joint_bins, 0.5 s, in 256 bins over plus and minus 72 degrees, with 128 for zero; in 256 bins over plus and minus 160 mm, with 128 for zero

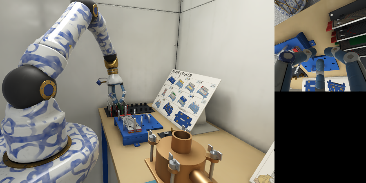R joints -38 40 6 87 -18 63 33, 454 290 959, 3 -25 -97, 94 34 -6, 20, tips 0 -18 146, 15 9 147, -16 9 146. Torso joints 576. Base. Camera 53 -462 1232, 56 79 -25, 82 -57 2

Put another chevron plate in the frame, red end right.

140 142 130 103 158 111 153 36 128 128 128 128 128 128 128 128 128 128 128 128 128
